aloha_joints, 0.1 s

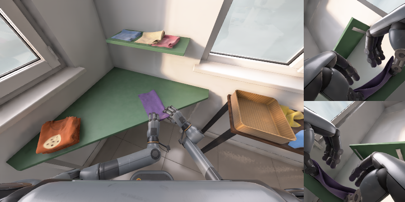R joints -14 19 -22 90 -30 37 41, 499 -95 814, 65 60 -48, 35 33 88, 28, tips 17 21 124, 25 67 125, 6 65 125, -14 67 121. L joints 8 23 -69 107 95 73 -90, 464 -19 815, 88 5 -47, -47 6 -88, 25, tips 17 -24 124, 25 -65 124, 6 -66 124, -14 -67 121. Torso joints 648. Base. Head 0 50. Camera 127 0 1398, 64 0 -77, 0 -100 0
[0.134, 0.399, -1.207, 1.868, 1.658, 1.272, -1.563, 0.26, 0.017, -0.024, 0.124, 0.025, -0.065, 0.124, 0.006, -0.066, 0.124, -0.014, -0.067, 0.121, -0.241, 0.335, -0.383, 1.570, -0.526, 0.654, 0.711, 0.29, 0.017, 0.021, 0.124, 0.025, 0.067, 0.125, 0.006, 0.065, 0.125, -0.014, 0.067, 0.121, 0.648, 0.000, 0.000, 0.000, 0.001, 0.881]

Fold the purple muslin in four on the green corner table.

[0.132, 0.399, -1.210, 1.860, 1.652, 1.274, -1.554, 0.18, 0.017, -0.028, 0.124, 0.025, -0.061, 0.124, 0.006, -0.061, 0.124, -0.014, -0.062, 0.121, -0.241, 0.333, -0.382, 1.561, -0.523, 0.663, 0.706, 0.19, 0.017, 0.026, 0.124, 0.024, 0.061, 0.125, 0.006, 0.059, 0.125, -0.014, 0.062, 0.121, 0.648, 0.000, 0.000, 0.000, 0.001, 0.881]
